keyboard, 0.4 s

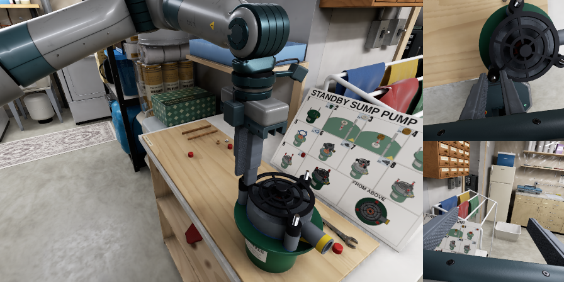R 236 -46 38, 74 7 66, 66 3 -75, 128. L 65 284 357, 0 100 0, 46 0 -89, 23. Base. Camera 491, -1 50 87, 100 1 0

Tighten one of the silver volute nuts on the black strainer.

L> q18
